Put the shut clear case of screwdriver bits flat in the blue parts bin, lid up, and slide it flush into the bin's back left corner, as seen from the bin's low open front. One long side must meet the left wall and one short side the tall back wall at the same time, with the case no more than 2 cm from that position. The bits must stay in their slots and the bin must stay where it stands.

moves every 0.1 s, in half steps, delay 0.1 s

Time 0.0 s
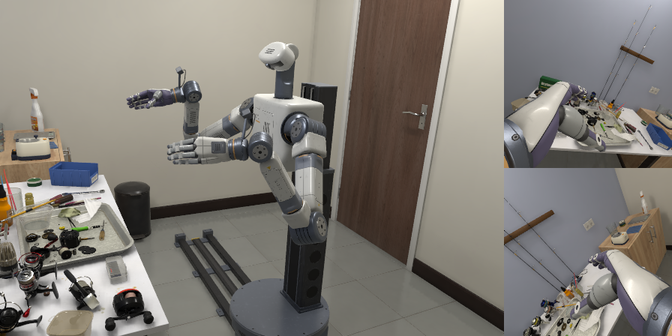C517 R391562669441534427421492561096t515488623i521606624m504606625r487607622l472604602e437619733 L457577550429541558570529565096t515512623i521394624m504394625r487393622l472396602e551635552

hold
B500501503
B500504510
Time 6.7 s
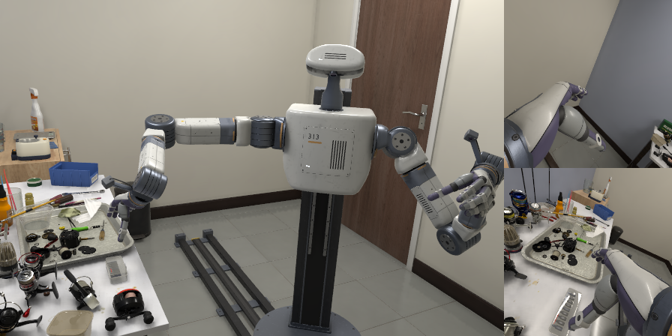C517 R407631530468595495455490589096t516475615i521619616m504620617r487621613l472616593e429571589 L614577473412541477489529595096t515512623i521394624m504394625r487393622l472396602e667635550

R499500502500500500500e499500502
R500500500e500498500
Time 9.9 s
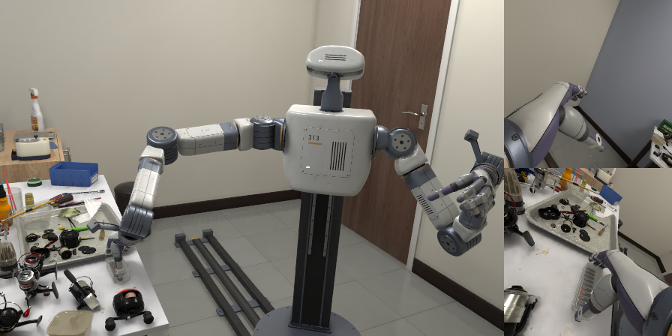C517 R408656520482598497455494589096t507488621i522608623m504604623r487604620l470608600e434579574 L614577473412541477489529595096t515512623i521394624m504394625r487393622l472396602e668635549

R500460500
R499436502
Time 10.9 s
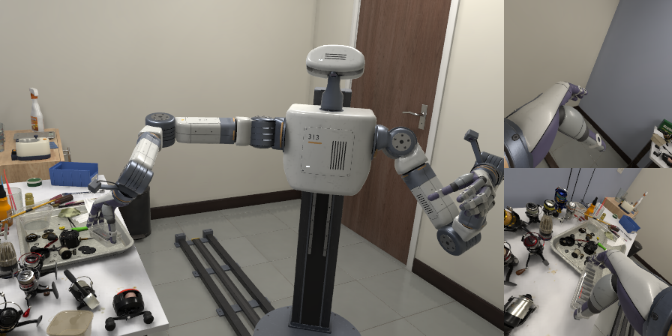C517 R399630522485598490425495566096t509490622i522608623m503605622r486605620l470608600e428570592 L614577473412541477489529595096t515512623i521394624m504394625r487393622l472396602e668635549

R456482510500444500500
R456490510500444500500
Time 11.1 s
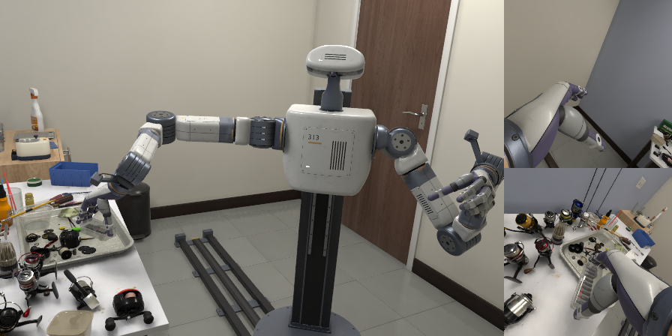C517 R394627523487598487413495549096t509490622i522608623m503605622r486605620l470608600e428570599 L614577473412541477489529595096t515512623i521394624m504394625r487393622l472396602e668635549

R454496509500444500500
R454498509499444502500
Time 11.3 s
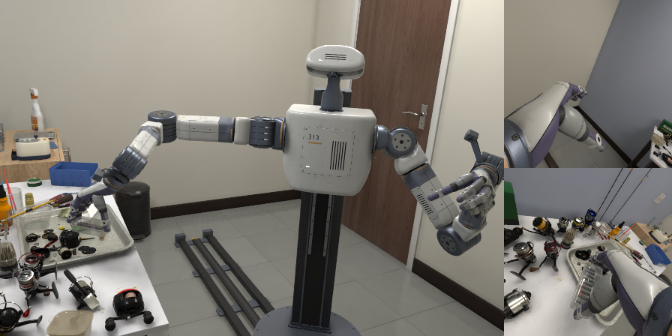C517 R390625524490598485405495530096t509490622i522608623m503605622r486605620l470608600e427571606 L614577473412541477489529595096t515512623i521394624m504394625r487393622l472396602e668635549

R456500510499444502500
R456500510500444500500
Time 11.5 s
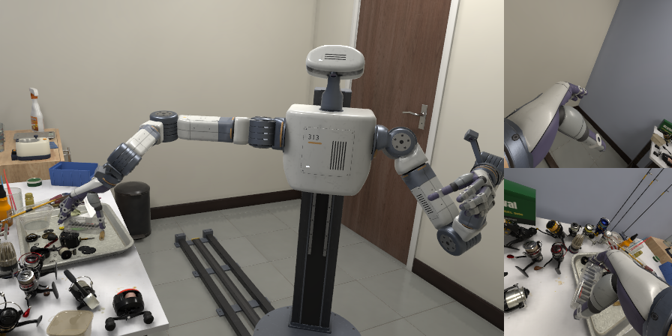C517 R385625525493598483401495509096t509490622i522608623m503605622r486605620l470608600e428572613 L614577473412541477489529595096t515512623i521394624m504394625r487393622l472396602e668635549

R456500510498446499500
R460500507498454499500
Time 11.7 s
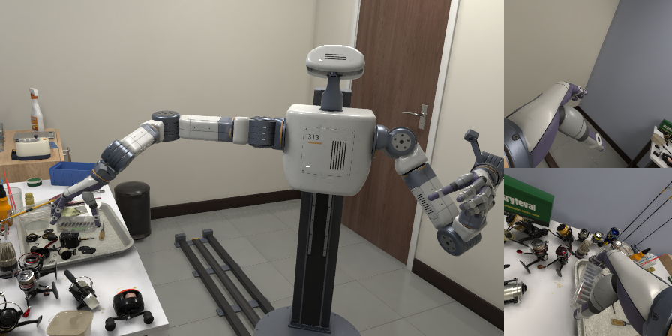C517 R380625526497598483401495488096t509490622i522608623m503605622r486605620l470608600e428573618 L614577473412541477489529595096t515512623i521394624m504394625r487393622l472396602e668635549

R467500507500462500500
R478500505500472500500
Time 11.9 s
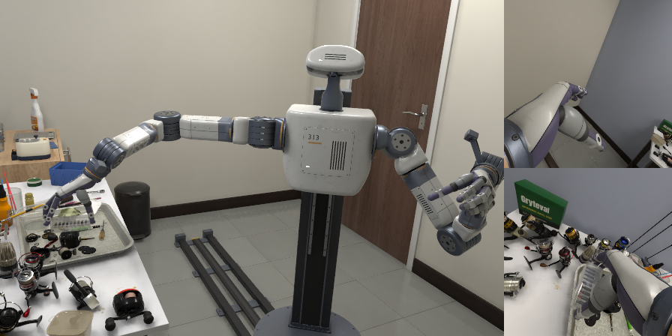C517 R376625527501598482405495471096t509490622i522608623m503605622r486605620l470608600e429573621 L614577473412541477489529595096t515512623i521394624m504394625r487393622l472396602e668635549

R484500502499480502500
hold
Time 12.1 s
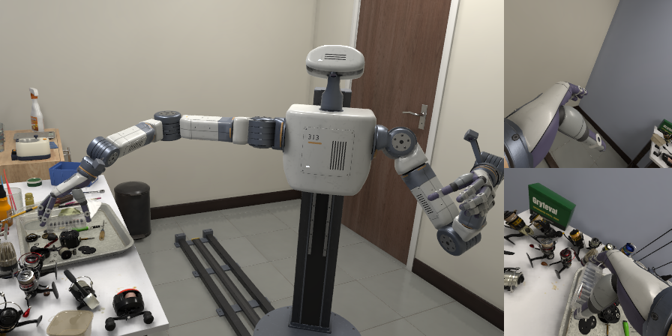C517 R373625527503598482408495460096t509490622i522608623m503605622r486605620l470608600e429573622 L614577473412541477489529595096t515512623i521394624m504394625r487393622l472396602e668635549

R497498501500498500500
hold
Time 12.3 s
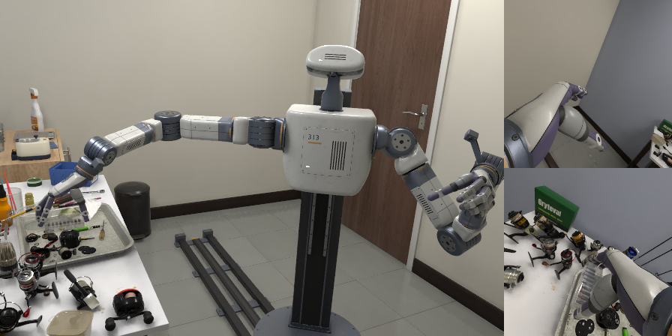C517 R372625527503598482410494456096t509490622i522608623m503605622r486605620l470608600e429573622 L614577473412541477489529595096t515512623i521394624m504394625r487393622l472396602e668635549

hold
hold
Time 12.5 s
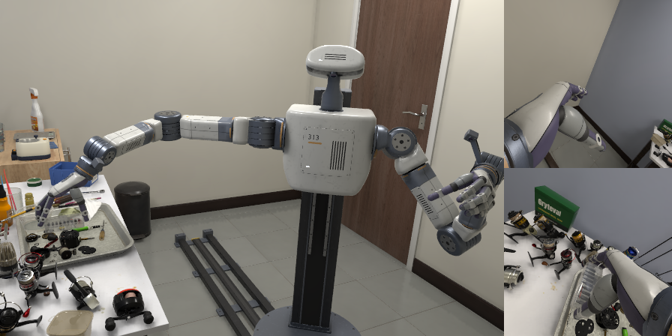C517 R372625527503598482410495456096t509490622i522608623m503605622r486605620l470608600e429573622 L614577473412541477489529595096t515512623i521394624m504394625r487393622l472396602e668635549

B496497497
B489492491
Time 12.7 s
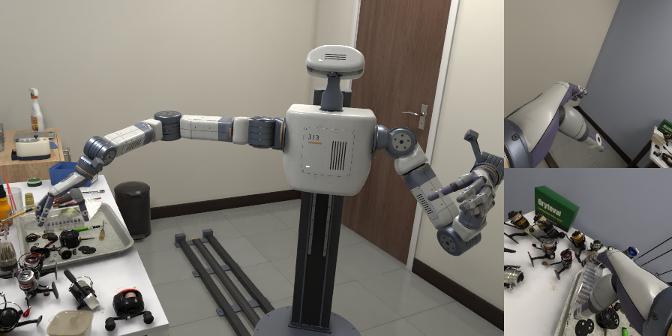C517 R372625528503598482410495456096t509490622i522608623m503605622r486605620l470608600e429573622 L614577473412541477489529595096t515512623i521394624m504394625r487393622l472396602e668635549

B481486484
R497500508498500499500 B474480478
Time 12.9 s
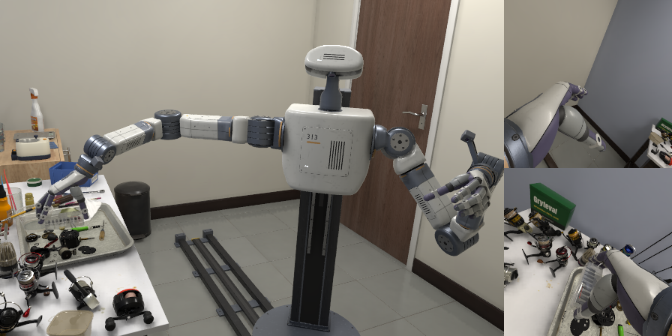C517 R370625534502598483410495458096t509490622i522608623m503605622r486605620l470608600e428573626 L611577474411541479490529595096t515512623i521394624m504394625r487393622l472396602e666635550

B467474473
B462469468
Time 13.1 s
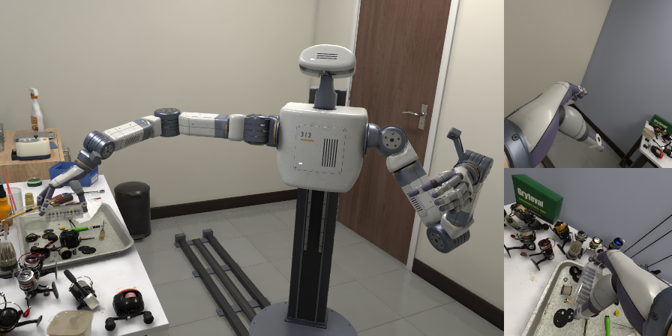C517 R363625549502598482408495461096t509490622i522608623m503605622r486605620l470608600e425573637 L602577481411541482494529595096t515512623i521394624m504394625r487393622l472396602e661635553

B459465465
R499500502 B456461462
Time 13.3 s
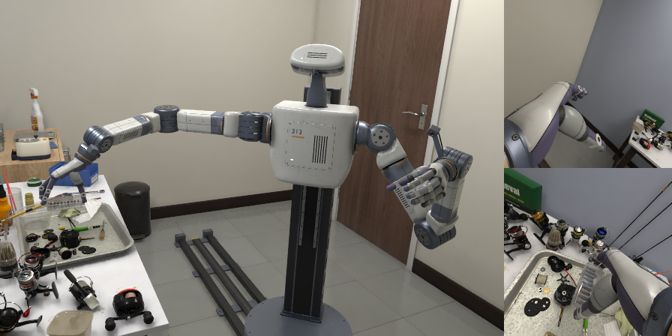C517 R354625570501598482406495466096t509490622i522608623m503605622r486605620l470608600e422573653 L589577489410541486499529596096t515512623i521394624m504394625r487393622l472396602e653635559

B453456458
B453453457
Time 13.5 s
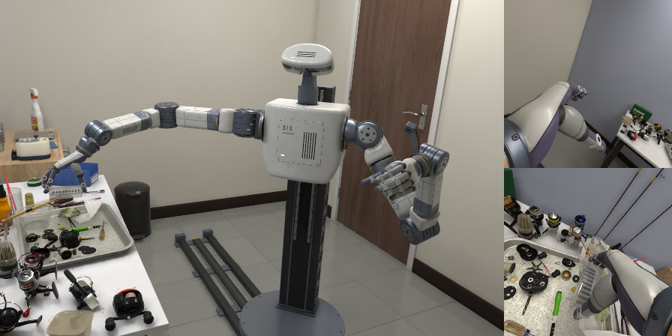C517 R345625594500598482404495472096t509490622i522608623m503605622r486605620l470608600e418573673 L575577500409541492505529596096t515512623i521394624m504394625r487393622l472396602e643635565

B454450456
B456449456
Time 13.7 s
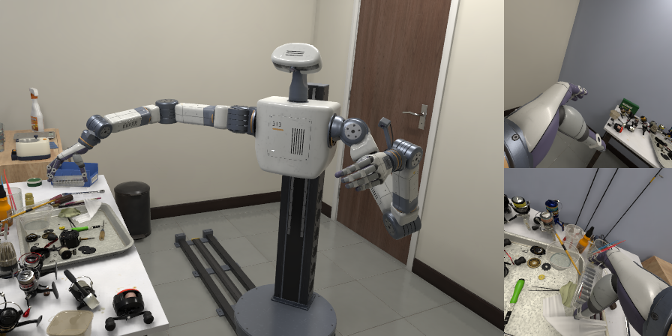C517 R336625622499598482403495478096t509490622i522608623m503605622r486605620l470608600e414573695 L558577513409541498511529595096t515512623i521394624m504394625r487393622l472396602e631635573

B460451458
B464452461
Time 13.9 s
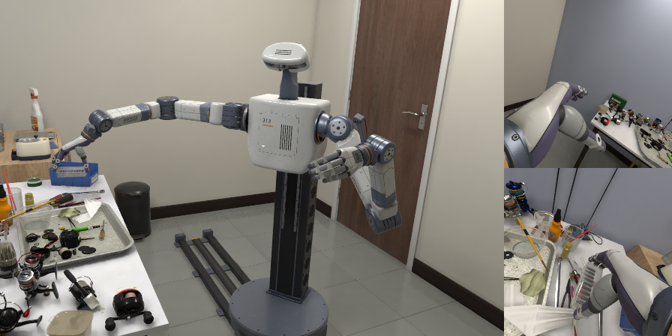C517 R327626651498598482401495485096t509490622i522608623m503605622r486605620l470608600e410573718 L541577526409541504518529594096t515512623i521394624m504394625r487393622l472396602e618635581

B468454463
B472458467
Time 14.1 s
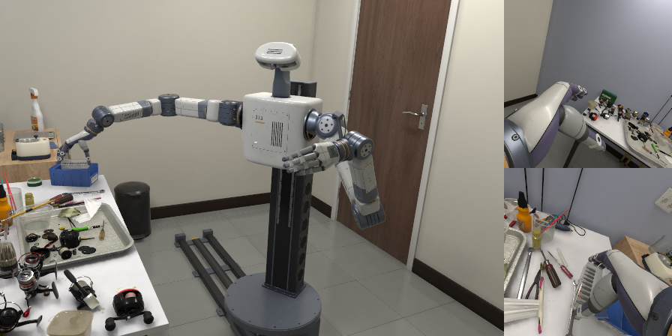C517 R321625675497598482401495491096t509490622i522608623m503605622r486605620l470608600e408573739 L527577538409541510523529593096t515512623i521394624m504394625r487393622l472396602e607635589

B477464472
B483471478
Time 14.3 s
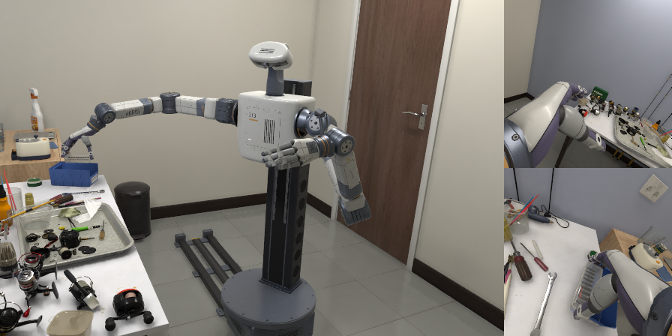C517 R315626696496598482400495496096t509490622i522608623m503605622r486605620l470608600e406573756 L515576549410541514528530591096t515512623i521394624m504394625r487393622l472396602e597635596

B488479483
B493486489
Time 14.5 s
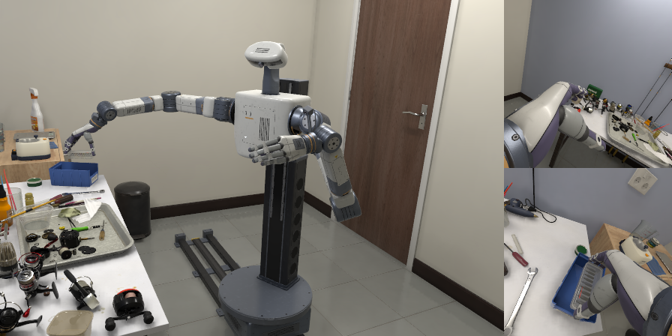C517 R313626709495598482400495499096t509490622i522608623m503605622r486605620l470608600e405573768 L508576556410541517531530590096t515512623i521394624m504394625r487393622l472396602e590635601

hold
hold
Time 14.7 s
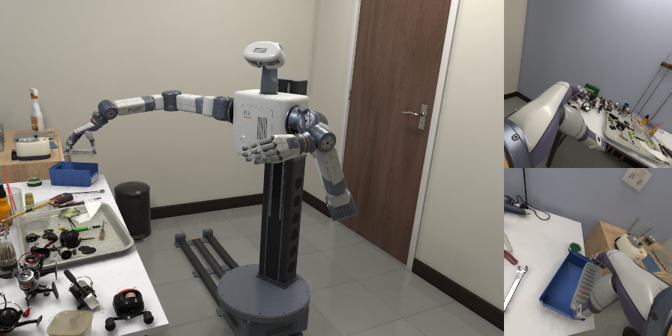C517 R311625714495598482400495500096t509490622i522608623m503605622r486605620l470608600e404573773 L504576558411541518532530590096t515512623i521394624m504394625r487393622l472396602e586635603

hold
hold
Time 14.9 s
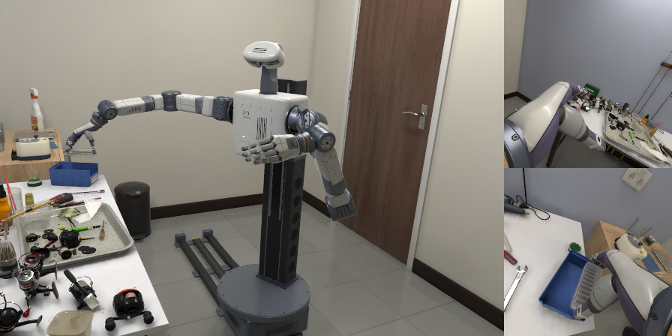C517 R312625713495598482400495500096t509490622i522608623m503605622r486605620l470608600e404573773 L505577557411541518532529590096t515512623i521394624m504394625r487393622l472396602e586635603

hold
hold
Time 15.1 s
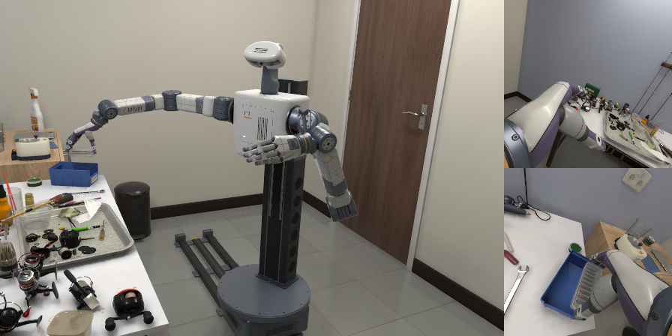C517 R312625713495598482400495500096t509490622i522608623m503605622r486605620l470608600e404573773 L505577557411541518532529590096t515512623i521394624m504394625r487393622l472396602e587635603

hold
hold
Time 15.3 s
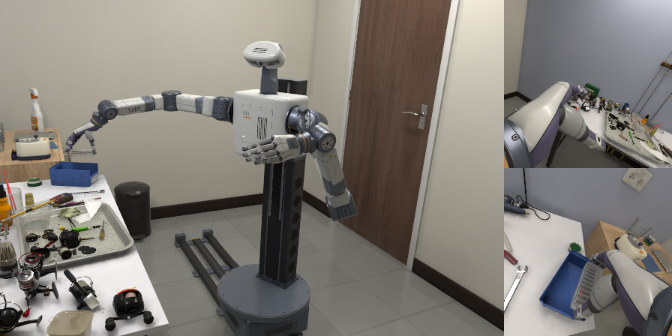C517 R312625713495598482400495500096t509490622i522608623m503605622r486605620l470608600e404573773 L505577558411541518532529590096t515512623i521394624m504394625r487393622l472396602e586635603

R493508486500502500500
R480522473500504500500
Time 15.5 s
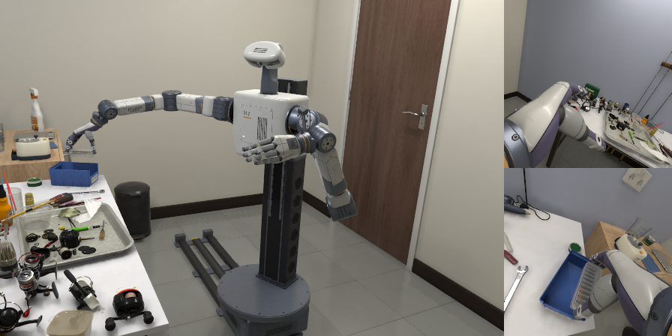C517 R312625713495598482400495500096t509490622i522608623m503605622r486605620l470608600e404573773 L505577557411541518532529590096t515512623i521394624m504394625r487393622l472396602e586635603

R469534459500506500500
R467542455500508500500
